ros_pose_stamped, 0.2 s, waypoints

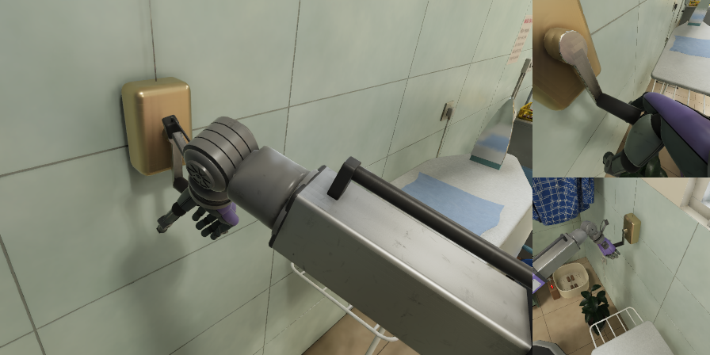R 816 -117 1102, 61 19 -77, -14 -93 -35, 65, tips 15 8 122, 21 89 123, 4 87 123, -13 86 119, -27 86 105. Camera 505 253 1458, 36 -80 -49, -89 -45 7
pose: {position: {x: 0.8162, y: -0.1170, z: 1.1023}, orientation: {x: -0.931, y: 0.124, z: -0.310, w: 0.145}}
gripper: {position: 0.0652}
thumb: {thumb_x: 0.0147, thumb_y: 0.0078, thumb_z: 0.1218}
index: {index_x: 0.0213, index_y: 0.0889, index_z: 0.1227}
middle: {middle_x: 0.0041, middle_y: 0.0870, middle_z: 0.1227}
ring: {ring_x: -0.0126, ring_y: 0.0862, ring_z: 0.1195}
little: {little_x: -0.0274, little_y: 0.0858, little_z: 0.1053}

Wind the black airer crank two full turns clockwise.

pose: {position: {x: 0.7825, y: -0.1048, z: 1.1022}, orientation: {x: -0.932, y: 0.125, z: -0.309, w: 0.145}}
gripper: {position: 0.0654}
thumb: {thumb_x: 0.0147, thumb_y: 0.0076, thumb_z: 0.1217}
index: {index_x: 0.0214, index_y: 0.0879, index_z: 0.1227}
middle: {middle_x: 0.0044, middle_y: 0.0877, middle_z: 0.1229}
ring: {ring_x: -0.0126, ring_y: 0.0879, ring_z: 0.1194}
little: {little_x: -0.0275, little_y: 0.0884, little_z: 0.1040}
